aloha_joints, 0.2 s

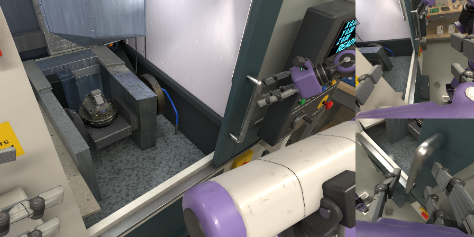R joints 106 142 -90 121 -42 56 -45, 375 -423 210, 60 44 -67, 60 -80 0, 57. L joints 38 67 44 111 -41 99 -13, 323 271 374, 15 -92 -35, -98 -18 4, 128. Torso joints 527. Camera 44 257 692, 56 -50 -66, -62 -78 7
[0.665, 1.162, 0.773, 1.942, -0.722, 1.722, -0.224, 1.00, 1.853, 2.473, -1.577, 2.108, -0.733, 0.970, -0.780, 0.44, 0.527]

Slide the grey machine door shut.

[0.664, 1.162, 0.774, 1.943, -0.721, 1.721, -0.223, 1.00, 1.832, 2.437, -1.615, 2.145, -0.760, 0.869, -0.765, 0.40, 0.527]
